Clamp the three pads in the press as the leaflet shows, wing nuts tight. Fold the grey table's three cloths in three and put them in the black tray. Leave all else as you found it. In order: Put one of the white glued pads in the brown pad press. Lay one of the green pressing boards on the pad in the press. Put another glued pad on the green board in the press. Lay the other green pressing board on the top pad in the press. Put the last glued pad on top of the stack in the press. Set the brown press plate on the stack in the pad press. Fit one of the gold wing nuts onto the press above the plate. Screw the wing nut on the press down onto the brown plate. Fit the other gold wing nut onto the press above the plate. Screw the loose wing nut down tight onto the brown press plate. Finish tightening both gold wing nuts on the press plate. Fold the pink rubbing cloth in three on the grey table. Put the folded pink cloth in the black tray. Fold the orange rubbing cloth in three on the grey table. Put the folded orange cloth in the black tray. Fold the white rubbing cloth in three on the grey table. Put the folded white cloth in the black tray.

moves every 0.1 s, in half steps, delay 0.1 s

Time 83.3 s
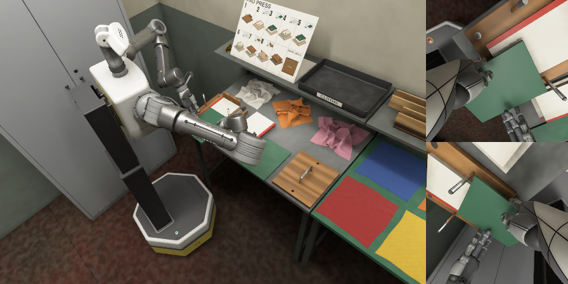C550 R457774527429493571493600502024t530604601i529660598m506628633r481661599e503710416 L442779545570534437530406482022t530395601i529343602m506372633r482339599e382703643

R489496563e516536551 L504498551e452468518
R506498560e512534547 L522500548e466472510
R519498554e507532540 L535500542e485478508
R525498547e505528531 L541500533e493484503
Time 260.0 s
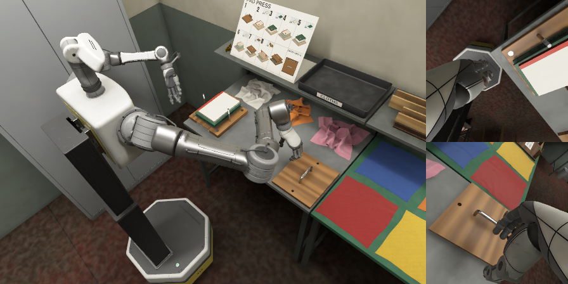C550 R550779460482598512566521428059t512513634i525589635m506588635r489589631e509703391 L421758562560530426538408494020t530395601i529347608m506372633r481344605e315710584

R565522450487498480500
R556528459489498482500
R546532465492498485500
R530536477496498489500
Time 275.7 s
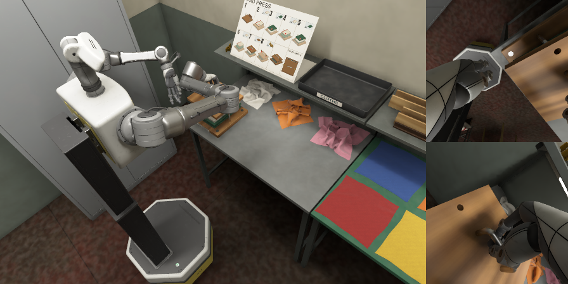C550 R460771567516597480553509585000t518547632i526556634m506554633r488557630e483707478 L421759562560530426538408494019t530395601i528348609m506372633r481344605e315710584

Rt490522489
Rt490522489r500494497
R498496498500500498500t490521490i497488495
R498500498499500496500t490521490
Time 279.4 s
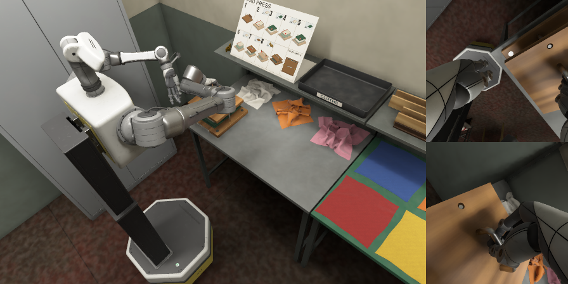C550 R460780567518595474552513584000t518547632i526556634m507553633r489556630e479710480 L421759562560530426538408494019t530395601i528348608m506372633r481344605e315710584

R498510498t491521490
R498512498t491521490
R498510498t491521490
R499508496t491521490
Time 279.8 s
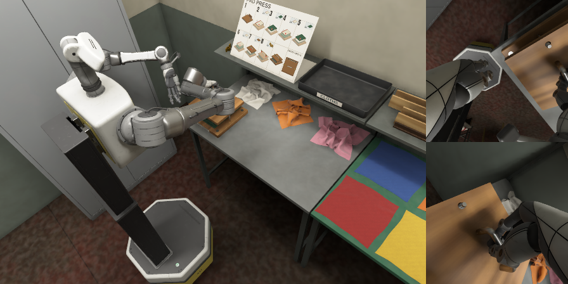C550 R460784567518595474552513584000t518548632i526556634m507553633r489556630e478712480 L421758562560530426538408494019t530395601i528348608m506372633r481344605e315710584

R499506496t491521490
R498506498t491521490
R500502498t491521490
Rt491521490m499496498
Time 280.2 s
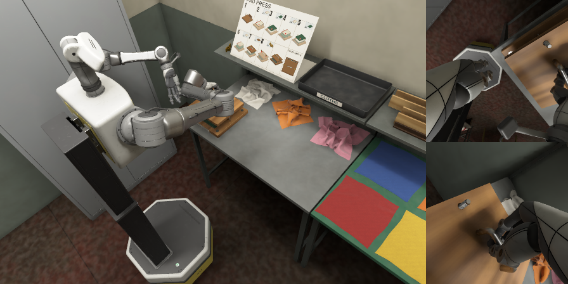C550 R460786567518595474552513584000t518548632i526556634m506552633r489556630e477713480 L421758562560530426538408494019t530395601i528348608m506372633r481344605e315710584

Rt491521490
Rt491521490
Rt491521490
R501500496t496515494i497492497r500497498
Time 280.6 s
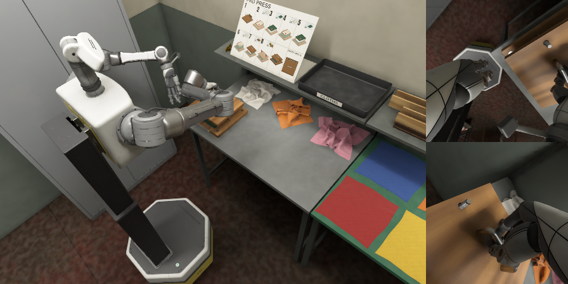C550 R460786567518595475552513585000t518548632i526556634m506552632r489555630e478713480 L421759562560530426538408494019t530395601i528348608m506372633r481344605e315710584

Rt497505498i499497499m500499499r500499499
Rt500499500i501500500m500501500r500501500
R498498498i501500500
Rt500499500i500501500m500501500r500502500
Rt500499500m500501500
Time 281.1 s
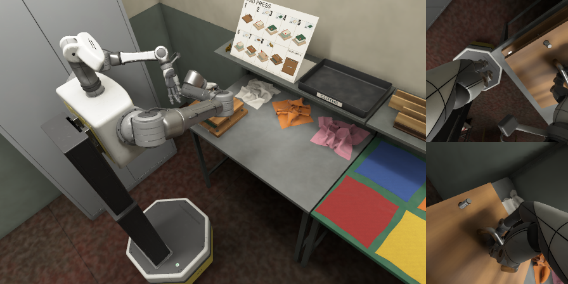C550 R460787567518595475552512585000t518546632i527558635m506553633r489557629e477714480 L421758562560530426538408494019t530395601i528348608m506372633r481344605e315710584

Rt500497500i500503499m500503500r500504500
Rt498490501i501507500m500511501r500509501
Rt497485502i499511501r500511502
Rt497484502i499513501m501515502r500511501
Rt498485501i499513501m501515502r500512501
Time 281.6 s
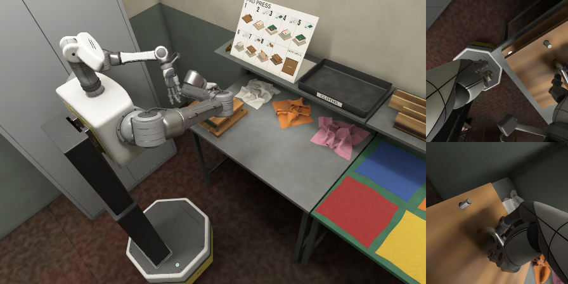C550 R460787567518595475552512585014t516535633i526566635m506563634r489567631e477714480 L421758562560530426538408494019t530395601i528348608m506372633r481344605e315710584

Rt498487500i499516500m501516501r500512500
Rt498488500i499519500m500514501r500513501
Rt498491500i499519499m500510500r500510500
Rt499495500i499516499
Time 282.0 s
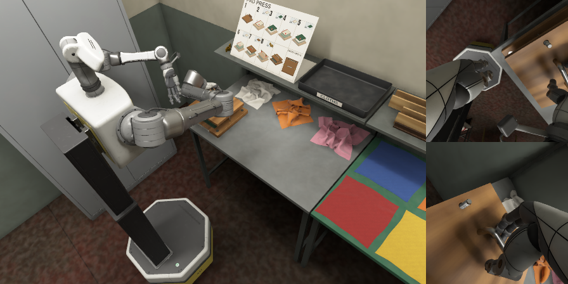C550 R460786567519595475552512585048t513519634i524583635m506582635r489582631e477713480 L421758562560530426538408494019t530395601i528348608m506372633r481344605e315710584

Rr500503500
Ri500506500
Ri501502501
Ri501501501
Ri501499501
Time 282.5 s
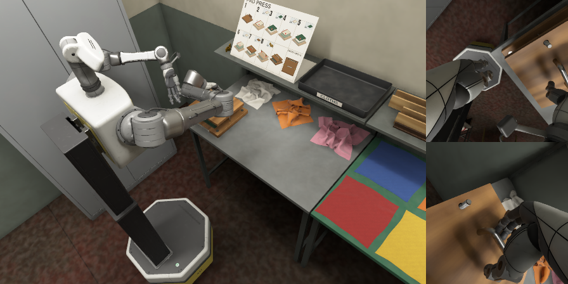C550 R460786567519595475552512585058t513515634i524592635m506586635r489587631e477713480 L421758562560530426538408494020t530395601i528348608m506372633r481344605e315710584

Ri501498501
Ri502497501
Ri502496501
R501500496498500502500i502496501
R499492494i501495500
R499480494i501495500e505484505
R501468496i500497500
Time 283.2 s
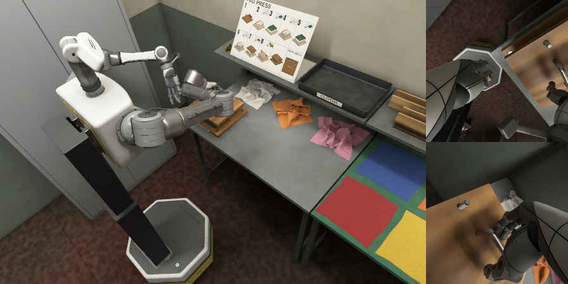C550 R460785567518595475552513584055t513515634i526587636m506586635r489587631e478712480 L421759562560530426538408494020t530395601i528347608m506372633r481344605e315710584

R500462498i499499500
R498462498
R500462498
R501466496
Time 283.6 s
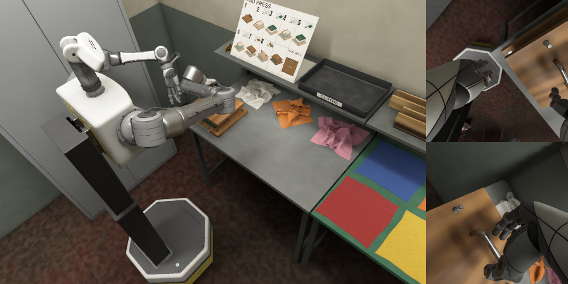C550 R460778567518595475552513585054t513515634i525586636m506586635r489587631e480708480 L421758562560530426538408494020t530395601i528347608m506372633r481344605e315710584

R501470496
R499476496
R498480498
R500486498
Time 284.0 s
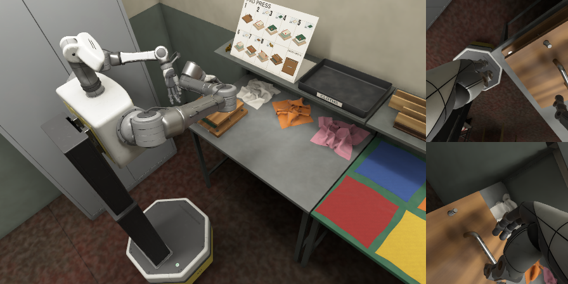C550 R460773567518595474552513584054t513515634i525586636m506586635r489587631e481706480 L421758562560530426538408494020t530395601i528347608m506372633r481344605e315710584

hold
hold
hold
hold
R508488477e516490489
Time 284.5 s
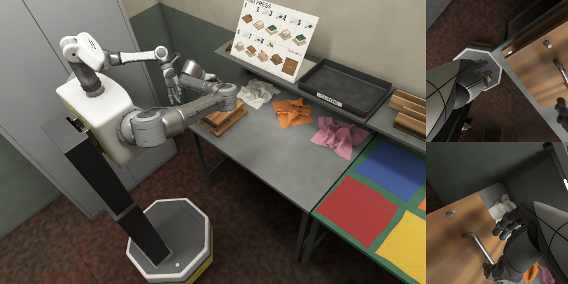C550 R460771567518595474552513584054t513515634i525586636m506586635r489587631e481705480 L421758562560530426538408494020t530395601i528347608m506372633r481344605e315710584

R518476454
R528470432502498500500
R532472418502494502500
R534480408505490507500e567492416
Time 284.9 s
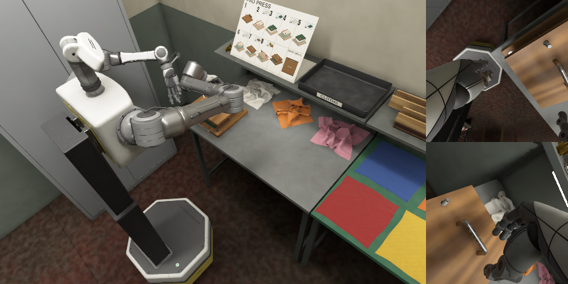C550 R465767555518595476550512586054t513515634i525586636m506586635r489587631e492703470 L421758562560530426538408494020t530395601i529347608m506372633r481344605e315710584

R533488400507486509500e570494396
R532496394508482512500e567496381
R532498392508480512500
R534500392508480512500
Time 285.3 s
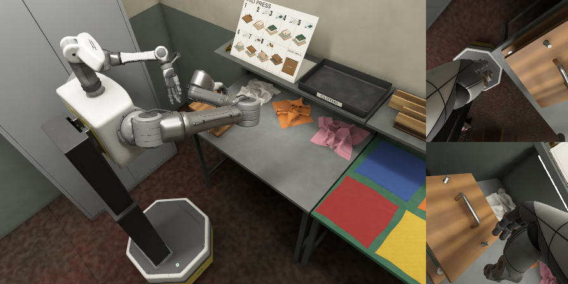C550 R471765535514598485539509592054t513515634i525586636m506586635r489587631e506702446 L421758562560530426538408494020t530395601i529347608m506372633r481344605e315710584

R534500392508480512500
R532500394508480513500
R531498398508482512500e523470362
R528498403508482512500
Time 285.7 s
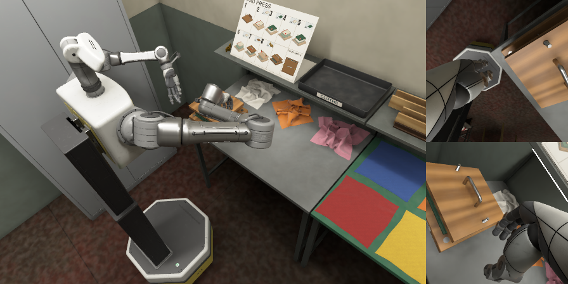C550 R478765515508599493525505597054t513515634i525586636m506586635r489587631e512699418 L421758562560530426538408494020t530395601i529347607m506372633r481344605e315710584

R527500413506484511500
R523500423507486509500
R521500435507488507500
R518500444505490507500
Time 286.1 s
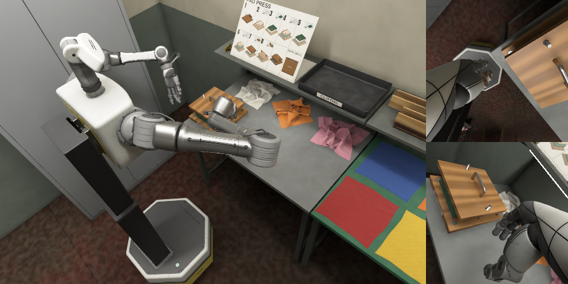C550 R483765499503600499514501599054t513515634i525586636m506586635r489587631e512693395 L421758562560530426538408494020t530395601i529347607m506372633r481344605e315710584

R514500456503492507500
R506498475
hold
R498500498
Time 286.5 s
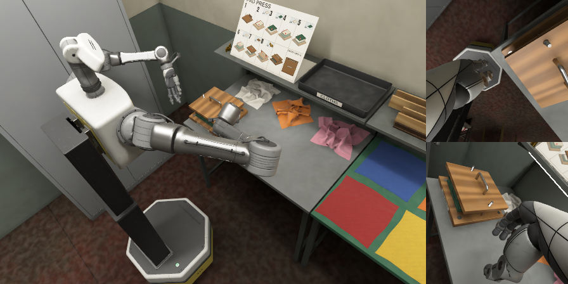C550 R485765494500600500510500599054t513515634i525586636m506586635r489587631e511690388 L421758562560530426538408494020t530395601i529347607m506372633r481344605e315710584

hold
hold
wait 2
R498500500
hold
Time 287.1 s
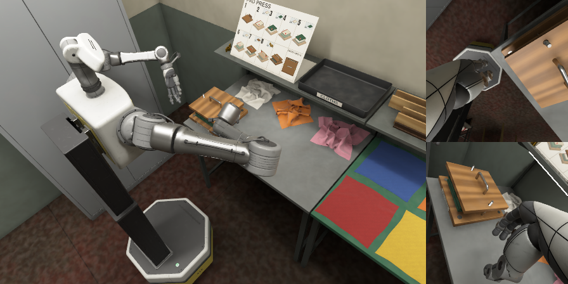C550 R484765494500600500510500599054t513515634i525586636m506586635r489587631e511690388 L421758562560530426538408494020t530395601i529347607m506372633r481344605e315710584

hold
hold
Lt499503503i500500499
Lt494522520i499509509m500503501r500509509
Lt487558535i498522519m500508502r502549525
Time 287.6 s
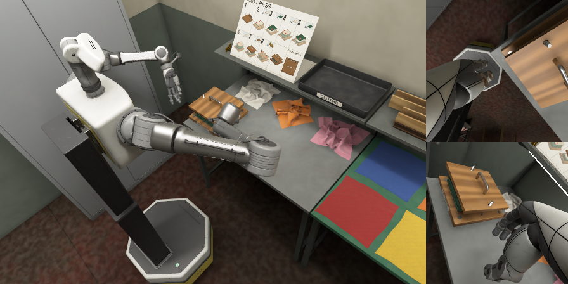C550 R484766494500600500510500599054t513515634i525586636m506586635r489587631e511690388 L421758562560530426538408494023t529401607i528350611m506372633r481345607e315710584

Lt482593530i498531521m500512502r506597507
Lt484591513i498529516m501512502r508597464
Lr506560446
hold
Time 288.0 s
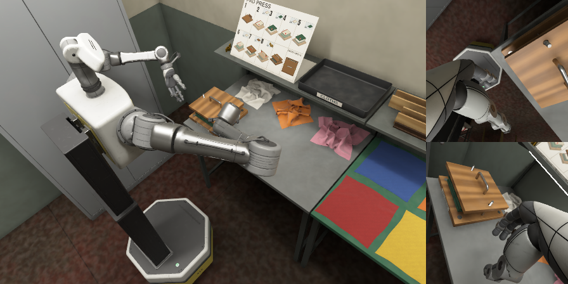C550 R484766494500600500510500599054t513515634i525586636m506586635r489587631e511690388 L421758562560530426538408494096t510500636i525389635m507386636r489455588e315710584

Lt499510498m500501500
Lr500500494
L500498498r500499495
L507492497498498498500
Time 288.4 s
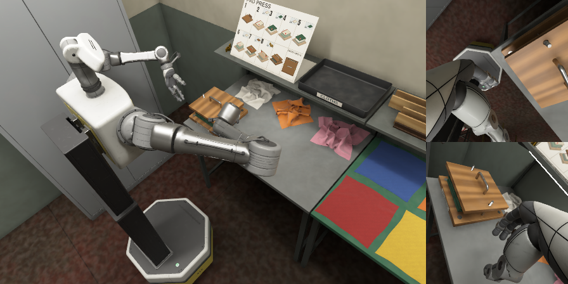C550 R484766494500600500510500599054t513515634i525586636m506586635r489587631e511690388 L421758562560530426538408494104t509510633i525391636m507387636r489457573e315710584

L519480493495492493500
L537468488489484490500e510502502
L549454484486476487500e513496504
L562438484480470486500e515492507
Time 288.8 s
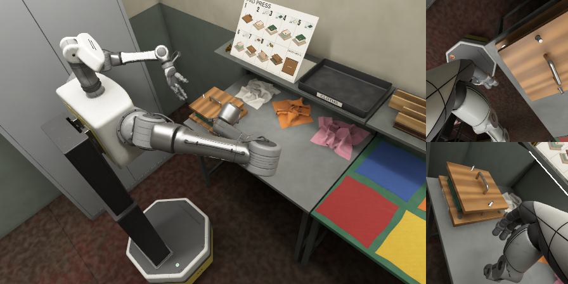C550 R484766494500600500510500599054t513515634i525586636m506586635r489587631e511690388 L428752560569521431533406504104t509510633i525391636m507387636r489456571e316710584

L571424486472464483500e517494505
L579410487465458482500e521494506
L583398492456452482500e521490508
L582388498446448485500e523490508
